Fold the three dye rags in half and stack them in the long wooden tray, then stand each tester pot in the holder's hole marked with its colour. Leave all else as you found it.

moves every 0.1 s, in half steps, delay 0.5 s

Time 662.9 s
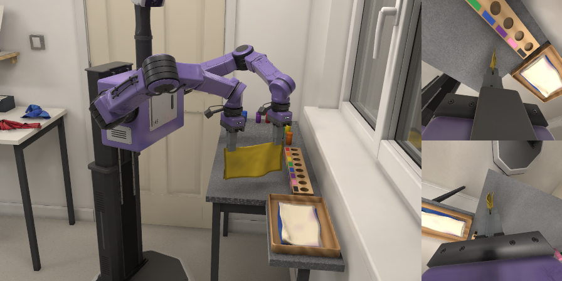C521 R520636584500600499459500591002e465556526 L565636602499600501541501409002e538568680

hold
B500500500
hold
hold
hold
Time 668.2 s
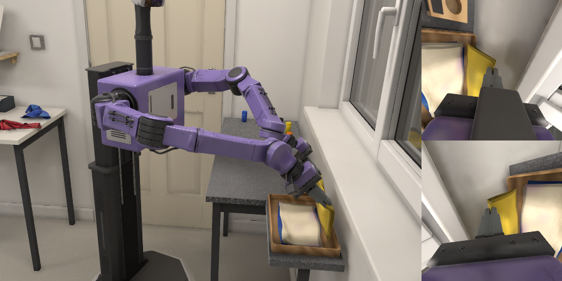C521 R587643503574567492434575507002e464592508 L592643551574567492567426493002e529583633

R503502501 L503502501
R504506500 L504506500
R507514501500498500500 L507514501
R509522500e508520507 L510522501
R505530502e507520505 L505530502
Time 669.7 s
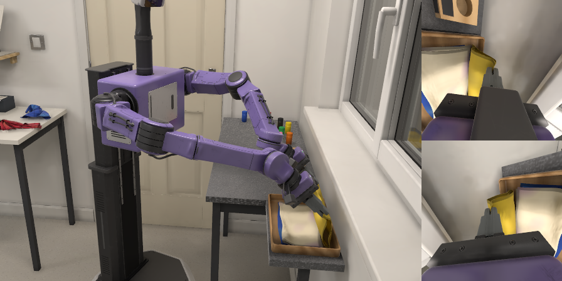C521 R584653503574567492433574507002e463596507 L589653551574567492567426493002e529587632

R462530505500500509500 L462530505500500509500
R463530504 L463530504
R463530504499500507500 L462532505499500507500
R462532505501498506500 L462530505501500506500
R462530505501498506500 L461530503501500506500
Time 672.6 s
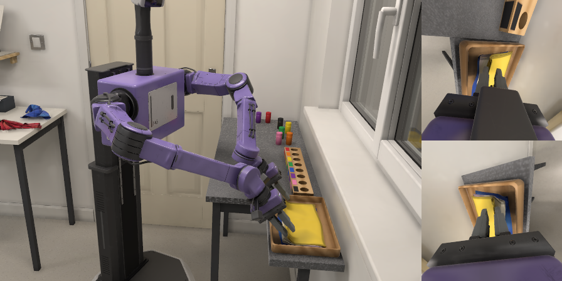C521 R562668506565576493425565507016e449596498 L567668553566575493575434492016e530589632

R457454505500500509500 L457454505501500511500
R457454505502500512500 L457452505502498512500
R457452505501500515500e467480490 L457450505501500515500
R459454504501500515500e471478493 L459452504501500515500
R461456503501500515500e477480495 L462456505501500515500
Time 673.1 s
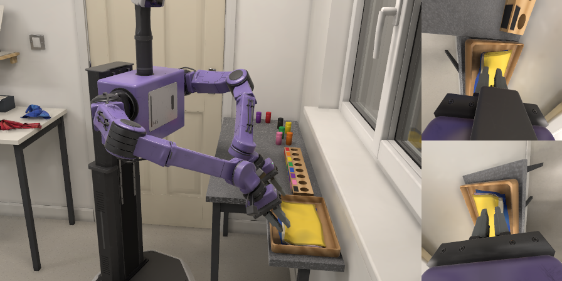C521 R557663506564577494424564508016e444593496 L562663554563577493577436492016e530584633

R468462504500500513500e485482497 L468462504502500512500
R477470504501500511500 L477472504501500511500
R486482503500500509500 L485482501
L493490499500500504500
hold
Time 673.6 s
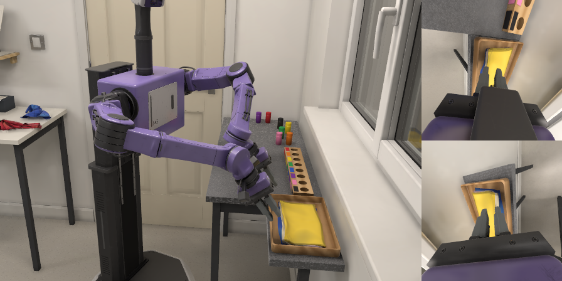C521 R549654507557582494418557509016e438588495 L554654555556583494582444492016e530578636

hold
R500498500
hold
hold
R496498500501500502534 L500498512503502501532
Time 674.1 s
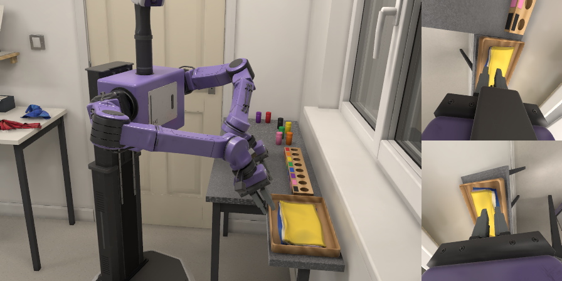C521 R546651507553585494416553509016e437587494 L551651555553585494584447491016e530576637

R494498501 L499498523504504503500
R486496503501500506500 L502494549507508505500
R481494506500500509500 L504490573510512506500
R473490508502500512500 L505488597514516508500
R467488511501500515500 L508486614516520509500
R463488511502500517500 L507486626518520513500
R463488511502500517500 L508486632518522513500
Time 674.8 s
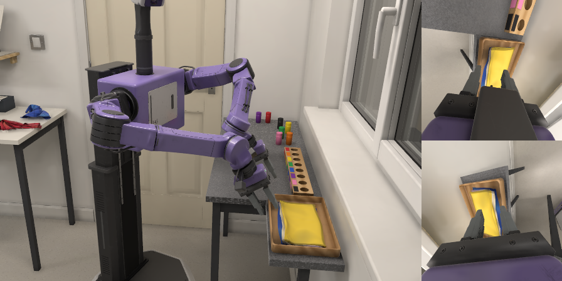C521 R546651507552585495415553509050e436586494 L551650556552585495585448490048e531575639

R463488511502500517500 L510488636520522512500
R463486511502500517500 L512490635519524510500
R462488514502500517500 L515492636519524510500
R461488512502500517500 L517492635518524508500
R462488514501500515500 L518494634519524506500e490492624
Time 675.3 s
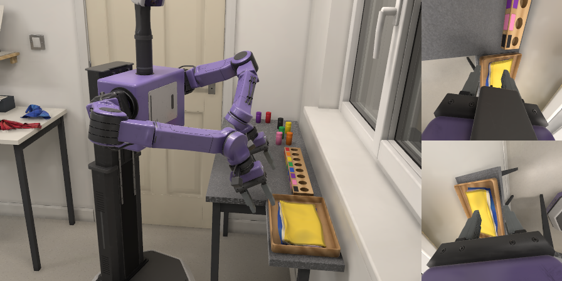C521 R541649509545589496411545509050e435584494 L552648575547588497586454476048e537569656

R462488514501500515500 L519496635519524506500
R462488514501500515500 L521498634518524504500
R462490514501500515500 L523500633518524504500
R462488514501500515500 L523500633518524504500
R462490514501500515500 L525502632518524504500
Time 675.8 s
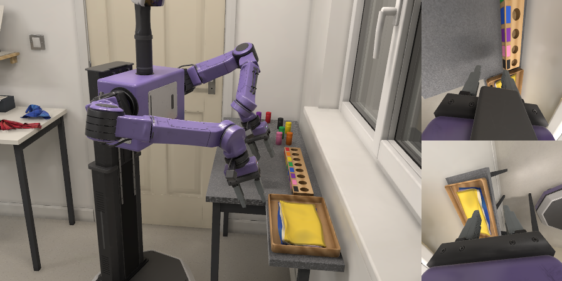C521 R534647511536593497407536510050e433582494 L555646600541591500583463458048e537565679

R464488513500500513500 L527504633518524504500
R463490516500500513500e493498499 L529506632517524502500
R463490516500500513500 L530506634517522502500
R463488516500500513500 L532508633517522502500
R463488516501500515500 L532510633517524502500
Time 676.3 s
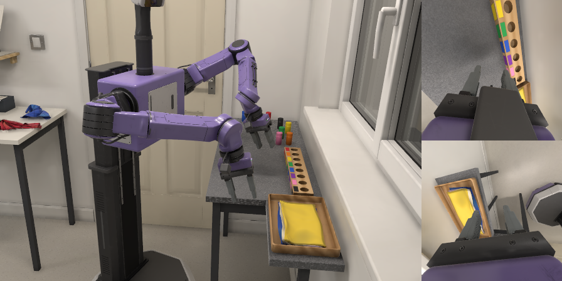C521 R527645513527596498404527510050e431579494 L559646624539592504576470442048e532566702

R464488517502500512500 L533512632517524502500e428608601
R464490517502500512500 L534514629517524502500e423656597
R464490517502500512500 L534516625517524502500e419688581
R464490517500500513500 L536518624517524502500e415682558
R464490517502500512500 L536520628517524502500e413656536
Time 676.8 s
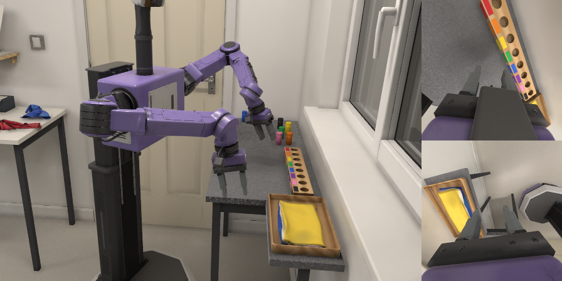C521 R520643516519598498402519511050e429579494 L565647649539592508567478429048e520573724

R464492517502500512500 L540522635519522501500e412616527
R464490517501500511500 L541522637519522501500e419586519
R465490519501500511500 L543524636519522501500e430564513
R467490518501500511500 L543524634517522502500
R468492517501500511500 L542524623516520500500
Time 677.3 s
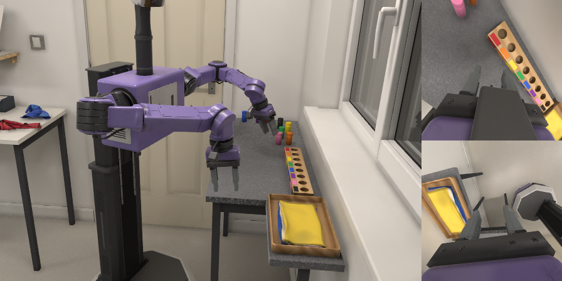C521 R512641520510600499401510511050e428577494 L572650673539591510552486416048e505604739

R472494515500500509500 L540522610513518500500
R477496512 L532516587511514499500
R482496510500500504500 L523512563509510500500
L514506538
L506504519
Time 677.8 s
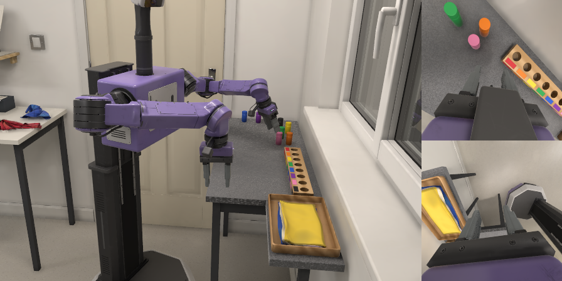C521 R507639523504600500401504511050e426576495 L579653695540591512541495409048e493617741

hold
hold
hold
hold
L503504501
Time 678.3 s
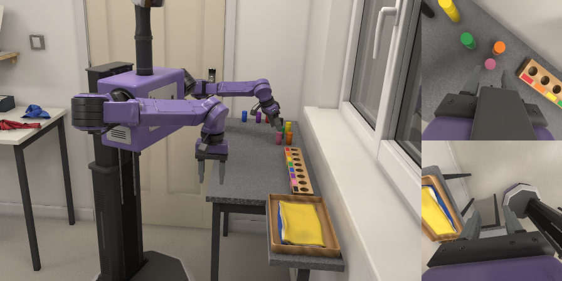C521 R503638525500600500401500511050e425575495 L584656709541590514533500406048e489618742

L504510500
L508520502500502500500
L512530505
L517542507e503514494
L520550507e505514493
L522550506499500498500e508512493
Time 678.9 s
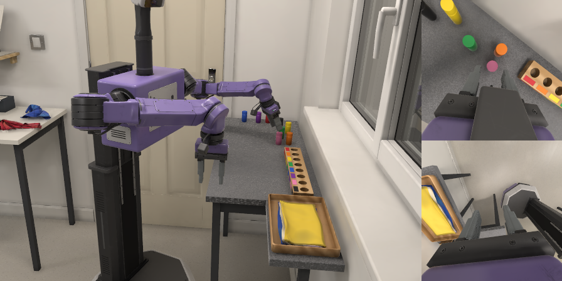C521 R503638525500600500401500511050e425575495 L584657709541590515533500406048e489618742

L519548506e509506495
L515536506e507504496
L509526504
L506516503
L503508501
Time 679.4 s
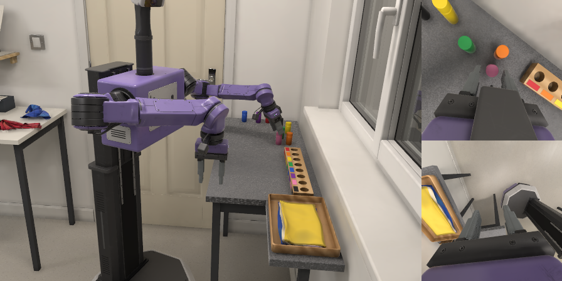C521 R503638525500600500401500511050e425575495 L587664710541590514532500405048e490620741

hold
hold
hold
L500500500500500500496
hold
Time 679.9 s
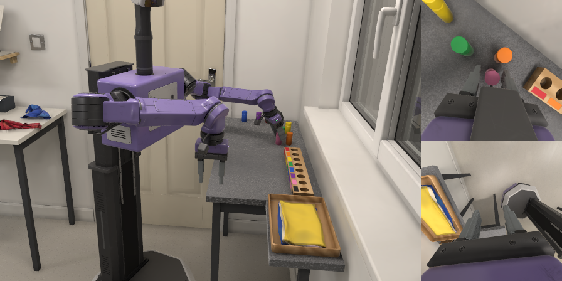C521 R503638525500600500401500511050e425575495 L589669711542590514533500405048e491620740

L500500500500500500496
hold
L500500500500500500496
hold
L500500500500500500496
hold
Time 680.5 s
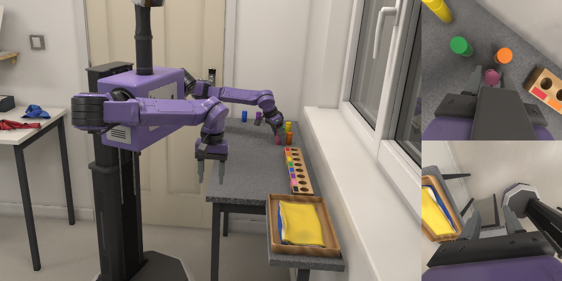C521 R503638525500600500401500511050e425575495 L590669711542590514533500405040e491620740

L500498500500500500496
hold
L500498500500500500496
hold
hold
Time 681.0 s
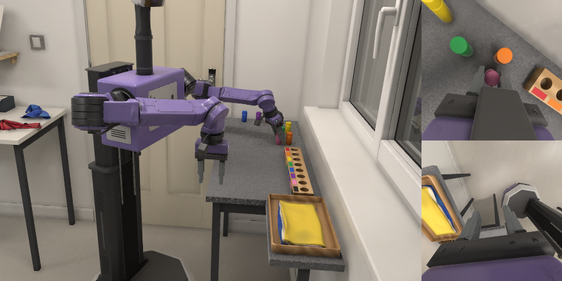C521 R503638525500600500401500511050e425575495 L590669711542590514532500405032e491620740

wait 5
L496490497
L493478495500502500500
L483456486500504500500
L475438470501508502500
L469434439501512502500
L470438407501516502500e523476501
L475454379500520500500
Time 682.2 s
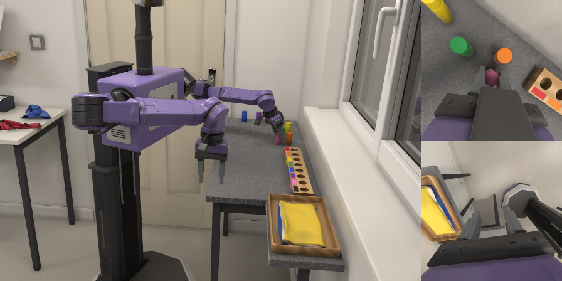C521 R503638525500600500401500511050e425575495 L589668711542590514532500405029e491620740

L482466364500522500500
L488478356498524501500
L491484354498524501500
L492488356498524501500
L495490357500524500500
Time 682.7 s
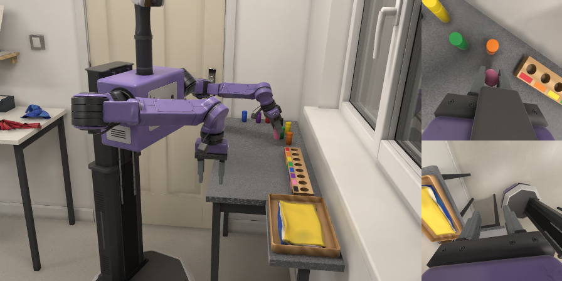C521 R503638525500600500401500511050e425575495 L585657699543590511525500403029e493617741

L497494358500524500500e600330425
L498496355498524501500
L499500352496524502500
L502502349496524502500
L505504347496524502500
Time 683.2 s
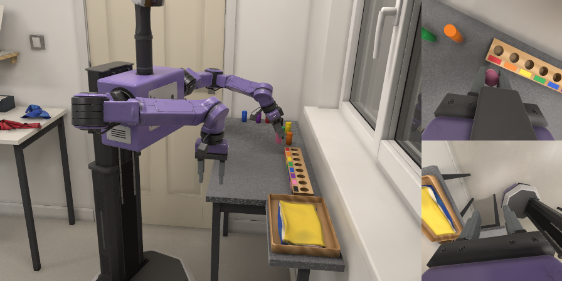C521 R503638525500600500401500511050e425575495 L583654670544590505509501400029e509597737

L507506346498526501500
L510508347497526499500
L512508347497526499500
L518508349497526499500
L522508349497526499500
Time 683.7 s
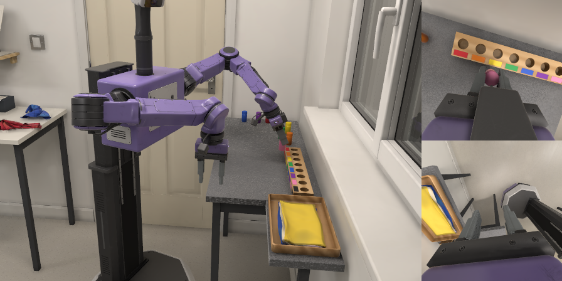C521 R503638525500600500401500511050e425575495 L583654647544590499496501400029e526574718

L526510351498526501500
L529510352498526501500
L527512362497524499500
L525514379497520499500
L522518411
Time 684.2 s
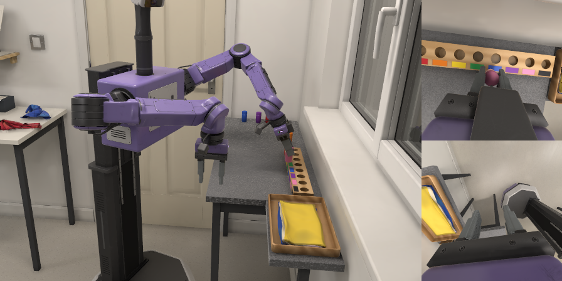C521 R503638525500600500401500511050e425575495 L586655620543590492480501402029e536570695

L518522445
L514518472
hold
L504504495
hold
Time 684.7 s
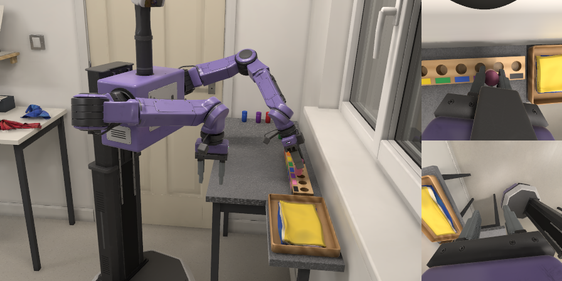C521 R503638525500600500401500511050e425575495 L591658596541590486467501406029e541574675

hold
L500500500
L502502499
L502506499
L502508499
L502512499
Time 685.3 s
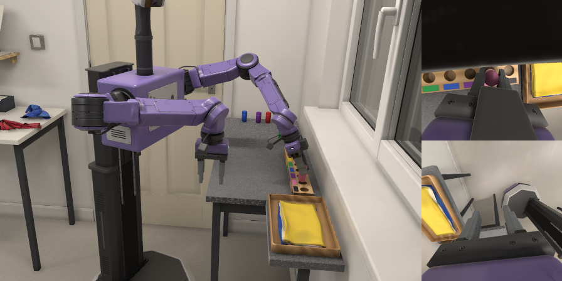C521 R503638525500600500401500511050e425575495 L592660592541590485466500406029e541576671

L501512502
L501514502
L500514500
L500514500
L500514500
L498516501
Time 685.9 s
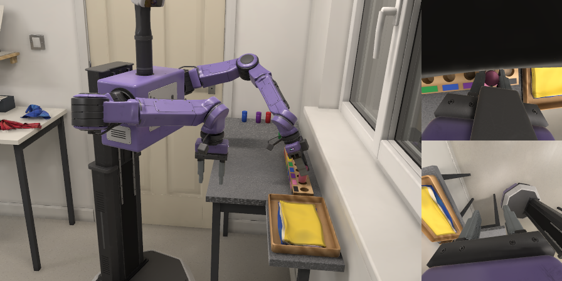C521 R503638525500600500401500511050e425575495 L593661592541590485466500406029e542577671

L500498500500500500500
L498492501
hold
hold
hold
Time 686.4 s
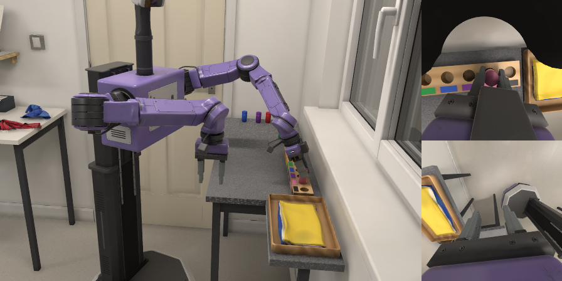C521 R503638525500600500401500511050e425575495 L593664592542590485466500406029e542578670

hold
hold
L498500501
L500504500499500503500
L500508500
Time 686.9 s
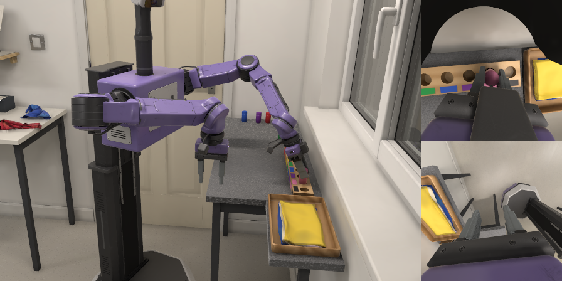C521 R503638525500600500401500511050e425575495 L593663592542590485466500406029e542578670

L500512500
L498514501
L498514501
L498514501
L498514501
L498514501
L498514501
L500512500
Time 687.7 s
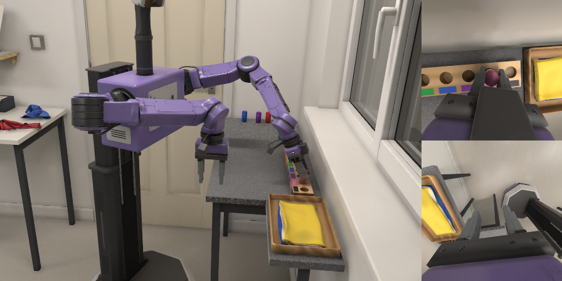C521 R503638525500600500401500511050e425575495 L593665592541590485466500406029e542579670

L500512500
L500500500
hold
hold
hold
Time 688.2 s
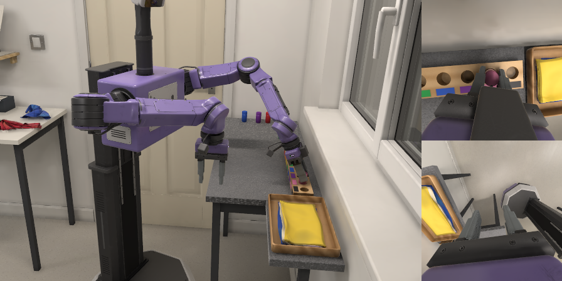C521 R503638525500600500401500511050e425575495 L593667592541590485466500406029e542580670

hold
hold
L498500501500500500510
hold
hold
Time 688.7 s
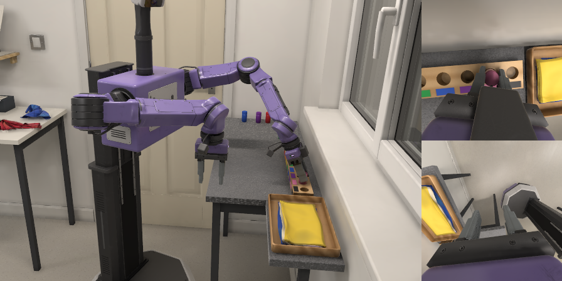C521 R503638525500600500401500511050e425575495 L593667592541590485466500406029e542580670

L500498500
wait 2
L496490500
L489476504
L477452512
L464432526500498500500
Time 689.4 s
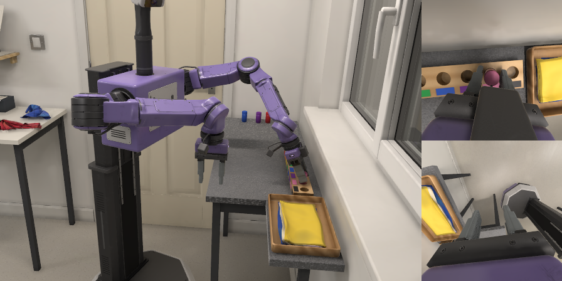C521 R503638525500600500401500511050e425575495 L593667592541590485466500406039e542580670

L455432559502492499500
L450442596502486499500
L451458627502478499500
L456468645500476500500
L461476654501474502500
L467480657501474502500
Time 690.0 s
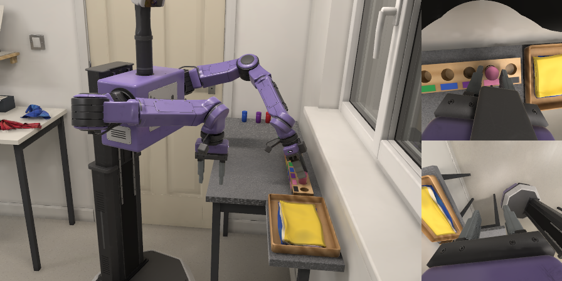C521 R503638525500600500401500511050e425575495 L590660594541590485466500406039e541574675

L473484659501474502500
L481488661501472502500e438520637
L492494661501472502500e432538635
L503500660500472500500e429556628
L515504661500472500500e426572618
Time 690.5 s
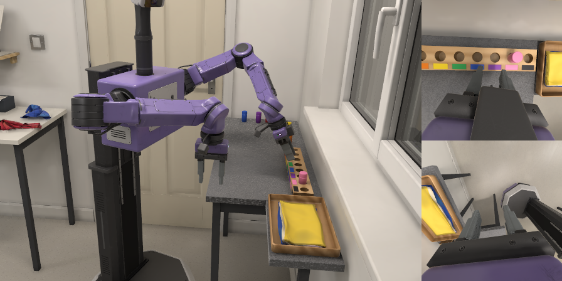C521 R503638525500600500401500511050e425575495 L581652620544590491480500402039e534567697

L523508658500472500500e422592611
L531510656503472501500e423634601
L534514654503472501500
L539516654501472502500e424666562
L541518658501470502500
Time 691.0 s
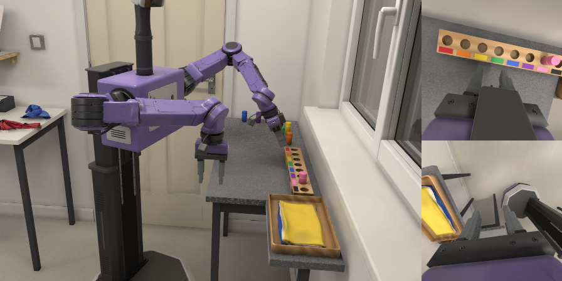C521 R503638525500600500401500511050e425575495 L580651650544590498497500400039e522574722

L543518659503470501500
L544518660503470501500
L545518649503474501500
L543518634503476501500
L537514605502482499500
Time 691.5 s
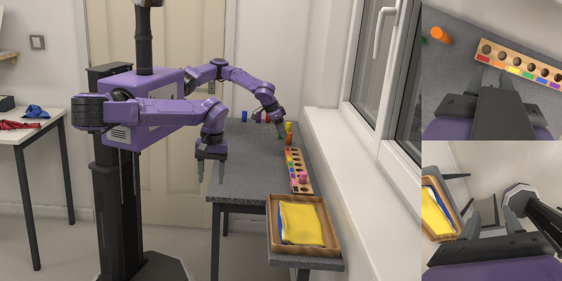C521 R503638525500600500401500511050e425575495 L586652675544590504512499401039e508600738

L528512576502486499500
L516506546
hold
hold
hold
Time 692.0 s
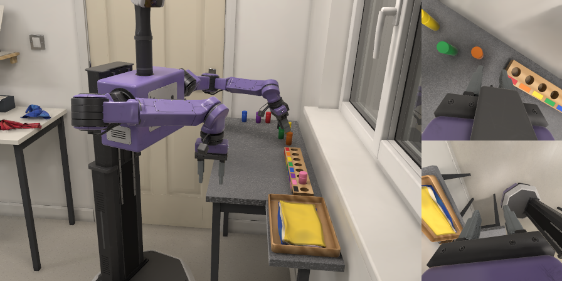C521 R503638525500600500401500511050e425575495 L594655701542590512528499404039e500610740

L501500502
hold
L500500500500500500507
L501504502
L503508501
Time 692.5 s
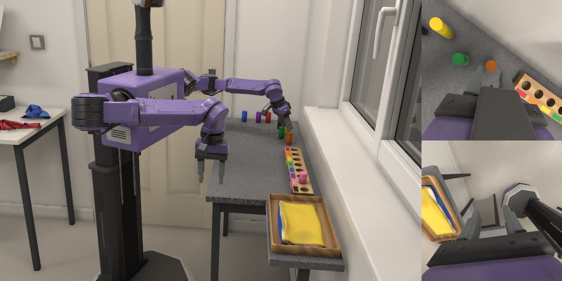C521 R503638525500600500401500511050e425575495 L597656709542590514533500405039e500611740

L506516503
L509522504
L512530505
L513538507
L515542507e512480498
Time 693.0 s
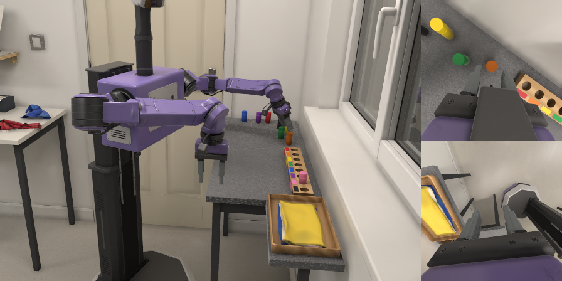C521 R503638525500600500401500511050e425575495 L597657709542590514533500405046e500611740

L515542507e516478496
L517540507e522472495
L515536506e518480495
L512528505e518482495
L508520502500500500500e511490496
